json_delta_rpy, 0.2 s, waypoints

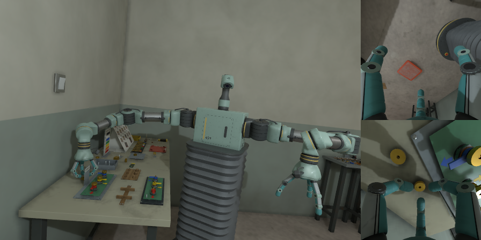R 482 -577 21, 2 10 -99, 48 87 10, 34, tips 0 -25 132, 22 12 132, -22 13 132. L 301 421 151, 0 0 -100, 7 -100 0, 142, tips 0 82 147, 71 -41 147, -71 -41 147. Base. Camera 1195 286 488, -90 -43 -11, -44 89 11

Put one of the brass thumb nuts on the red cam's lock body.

{"right": {"position": {"x": -0.2, "y": -0.1, "z": -16.6}, "rotation": {"roll": -0.1, "pitch": 0.0, "yaw": 0.1}, "thumb": {"thumb_x": 0.0, "thumb_y": 0.1, "thumb_z": 0.0}, "index": {"index_x": 0.4, "index_y": -0.2, "index_z": 0.2}, "middle": {"middle_x": -0.1, "middle_y": 0.0, "middle_z": -0.1}}, "left": {"position": {"x": -0.1, "y": -0.1, "z": 0.1}, "rotation": {"roll": -0.1, "pitch": 0.0, "yaw": 0.0}}, "base": {"forward": -0.1, "left": 0.0, "turn_left": 0.0}}
